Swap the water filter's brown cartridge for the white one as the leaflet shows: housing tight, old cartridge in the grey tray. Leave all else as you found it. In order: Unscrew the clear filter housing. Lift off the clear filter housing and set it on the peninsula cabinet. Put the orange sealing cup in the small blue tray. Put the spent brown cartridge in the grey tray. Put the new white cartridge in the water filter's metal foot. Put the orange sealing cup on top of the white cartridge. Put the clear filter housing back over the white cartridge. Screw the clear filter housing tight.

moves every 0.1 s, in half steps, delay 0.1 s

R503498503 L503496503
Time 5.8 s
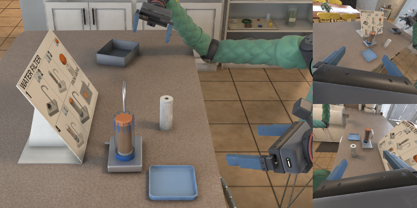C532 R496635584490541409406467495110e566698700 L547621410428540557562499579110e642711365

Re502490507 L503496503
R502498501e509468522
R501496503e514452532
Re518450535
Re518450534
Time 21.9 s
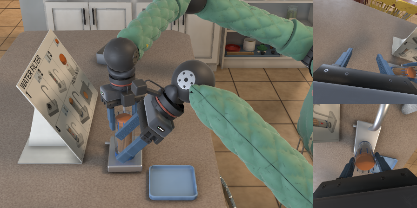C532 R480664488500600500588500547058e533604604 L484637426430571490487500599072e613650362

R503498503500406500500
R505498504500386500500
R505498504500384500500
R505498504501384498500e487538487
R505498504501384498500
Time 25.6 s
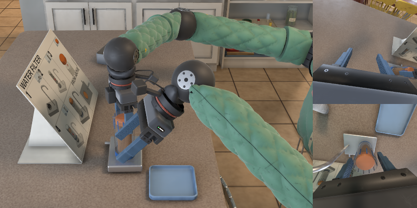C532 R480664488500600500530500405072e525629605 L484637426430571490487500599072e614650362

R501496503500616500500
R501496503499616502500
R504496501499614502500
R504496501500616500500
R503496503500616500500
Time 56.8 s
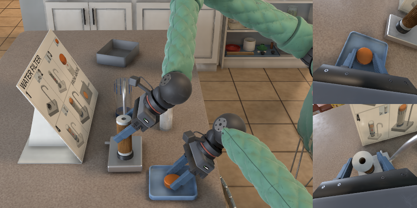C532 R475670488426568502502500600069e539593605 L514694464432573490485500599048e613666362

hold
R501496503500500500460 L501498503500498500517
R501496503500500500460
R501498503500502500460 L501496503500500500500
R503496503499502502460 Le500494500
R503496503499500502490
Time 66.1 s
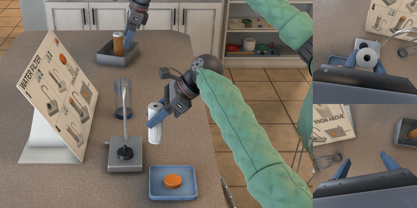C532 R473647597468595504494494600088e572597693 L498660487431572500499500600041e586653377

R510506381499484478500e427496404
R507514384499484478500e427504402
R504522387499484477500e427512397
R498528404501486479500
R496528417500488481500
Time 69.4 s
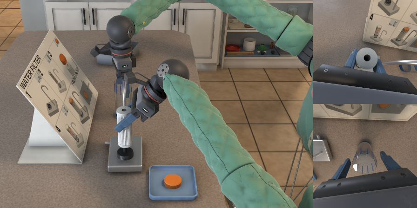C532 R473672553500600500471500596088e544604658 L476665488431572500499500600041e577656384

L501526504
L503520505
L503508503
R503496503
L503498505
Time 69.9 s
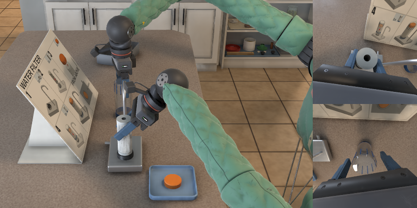C532 R473672553500600500471500596088e544604658 L475671488431572500499500600041e577660383

hold
R501498503498500499460 L503498505502500501525
R501498503498500499460
R501496503500500500460
R504496501500500500460
R504496501500500500460
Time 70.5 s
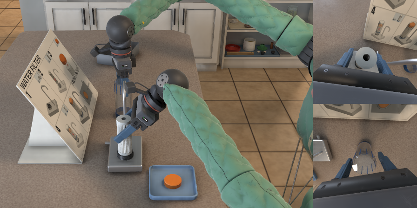C532 R473672553500600500471500596065e544604658 L475671488431572500500500600066e577660383

R503498503500500500490
R501498503500500500490 L506492502
R501498503500500500490 L518478502
L531460502e501480496
L544444502
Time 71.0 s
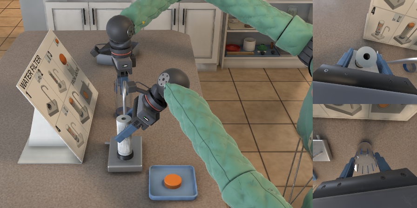C532 R473672553500600500471500596058e544604658 L477670488431572500499499600066e578659383

L548442501500500500504
L548462495499498497500
L549486487498496499500
L558514473500494500500
L568534460500492500500
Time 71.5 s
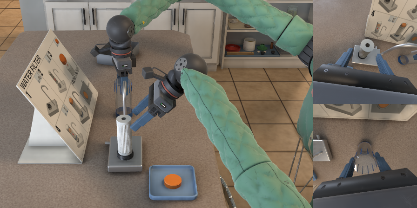C532 R473672553500600500471500596058e544604658 L488660486431572499498500600070e582654380

L575542453501492498500
L577544452499490497500e568516455
L580546451499490497500
L577542454498490499500
L568538460500492500500
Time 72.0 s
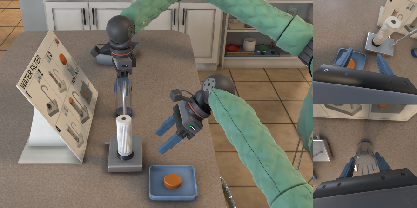C532 R473672553500600500471500596058e544604658 L507671474431573493490500600070e600658368

L556532466501494498500
L540522475501494498500
L528514486
L514504496498498499500
L506498500
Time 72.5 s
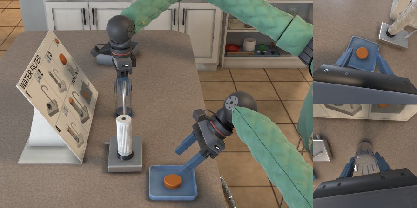C532 R473672553500600500471500596058e544604658 L520679465432573490485499599070e614660361

hold
hold
hold
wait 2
L491512501500500500496
L480530497
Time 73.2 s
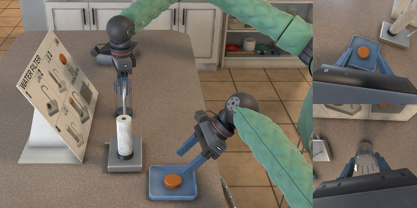C532 R473672553500600500471500596058e544604658 L520679465432573489484500599070e614660361

L474540496e492514504
L476542496
L484538499
L491534501
L497524503
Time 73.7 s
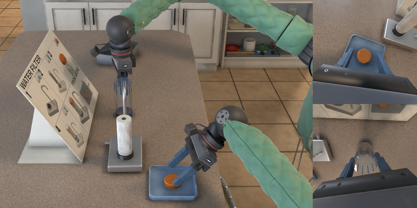C532 R473672553500600500471500596058e544604658 L514689464433573489484500599066e614663362

L499518502
L501508503
hold
hold
hold
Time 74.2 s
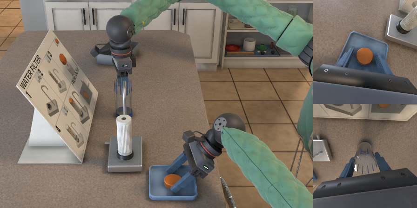C532 R473672553500600500471500596058e544604658 L514694464432573489484500599066e614665362

L501496503500500500460
L501496503500500500460
L502498501500500500460
L502498501500500500460
L501498503500500500490
L501498503500500500490
L501484503500500500490
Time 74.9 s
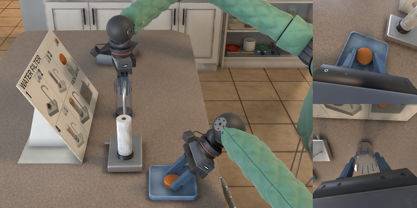C532 R473672553500600500471500596058e544604658 L514694464433573489484500599048e614665362

L501460503
L497438508500502500500
L490430518500504500500e472478509
L478426533500506500500
L465420547499508502500
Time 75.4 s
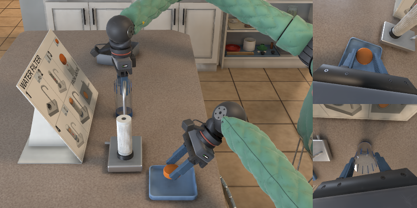C532 R473672553500600500471500596058e544604658 L513684465433573490486500599048e611662363

L458418557499510502500
L454416563499512502500
L456418561500512500500e424472544
L459422558500512500500e430472544
L464432551500510500500e440476539
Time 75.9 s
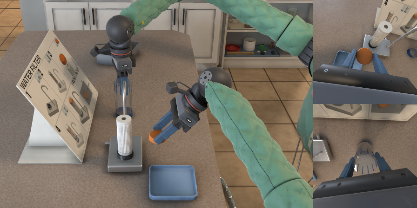C532 R473672553500600500471500596058e544604658 L502664479432573496495500600048e593655372

L468448540499508502500
L473470525
L475490513
L484500505
hold
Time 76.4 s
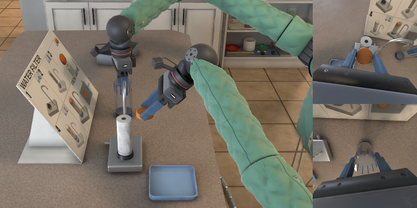C532 R473672553500600500471500596058e544604658 L493653488431573500500500600048e582650380

hold
hold
L501498503
hold
hold
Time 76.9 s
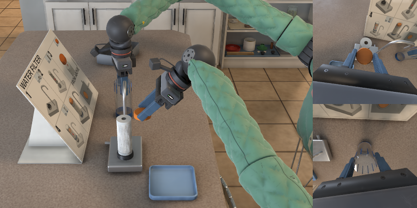C532 R473672553500600500471500596058e544604658 L492654488431573500500500600048e582651380

hold
L485496501500500513500
L470496502501500528500
L461498502501500536500
L463500502500500538500
L470502502499500535500
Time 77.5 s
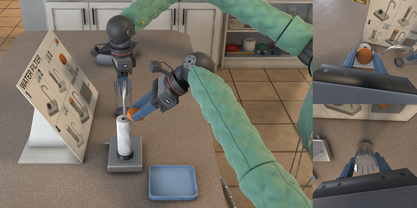C532 R473672553500600500471500596058e544604658 L486654487421561500500500600048e583654379

L476500502499500534500e505530497
L482498502499500521500e500518500
L486498504500502506500
L491500503499502496500
L493498502500500487500
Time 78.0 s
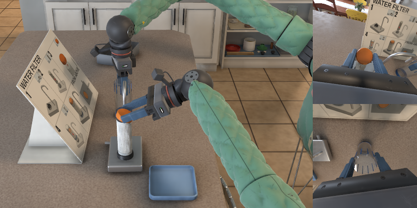C532 R473672553500600500471500596058e544604658 L480655488410543501501500600048e584659378

L495502503499498477500
L497504503500500468500
L499504504501500465500
L501504503501500466500
L503502503499500472500
